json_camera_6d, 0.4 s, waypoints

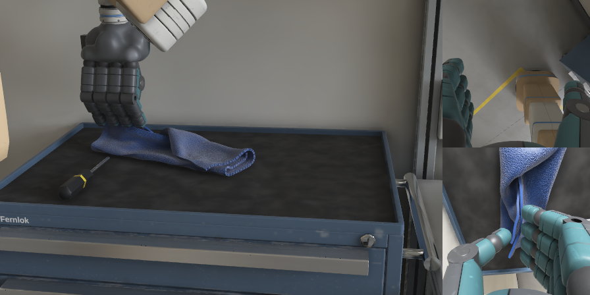R -194 -71 1258, 4 95 32, -30 32 -90, 15, tips 0 -22 180, 43 19 183, 14 19 183, -14 19 183, -43 19 183. L -924 42 925, 3 95 32, 82 -20 53, 156, tips 0 97 180, 43 -93 183, 14 -93 183, -14 -93 183, -43 -93 183. Camera 407, -3 -95 -32
{"right": {"position": [-0.194, -0.071, 1.258], "rotation": [0.952, 0.062, -0.300, -0.303, 0.318, -0.898], "gripper": 0.015, "thumb": [0.000, -0.022, 0.180], "index": [0.043, 0.019, 0.183], "middle": [0.014, 0.019, 0.183], "ring": [-0.014, 0.019, 0.183], "little": [-0.043, 0.019, 0.183]}, "left": {"position": [-0.924, 0.042, 0.925], "rotation": [-0.565, -0.247, 0.787, 0.825, -0.200, 0.529], "gripper": 0.156, "thumb": [0.000, 0.097, 0.180], "index": [0.043, -0.093, 0.183], "middle": [0.014, -0.093, 0.183], "ring": [-0.014, -0.093, 0.183], "little": [-0.043, -0.093, 0.183]}}

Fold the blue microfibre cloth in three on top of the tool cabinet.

{"right": {"position": [-0.193, -0.073, 1.261], "rotation": [0.952, 0.072, -0.298, -0.305, 0.321, -0.896], "gripper": 0.006, "thumb": [0.000, -0.018, 0.180], "index": [0.043, 0.015, 0.183], "middle": [0.014, 0.015, 0.183], "ring": [-0.014, 0.015, 0.183], "little": [-0.043, 0.015, 0.183]}, "left": {"position": [-0.924, 0.042, 0.925], "rotation": [-0.565, -0.248, 0.787, 0.825, -0.201, 0.529], "gripper": 0.156, "thumb": [0.000, 0.097, 0.180], "index": [0.043, -0.093, 0.183], "middle": [0.014, -0.093, 0.183], "ring": [-0.014, -0.093, 0.183], "little": [-0.043, -0.093, 0.183]}}
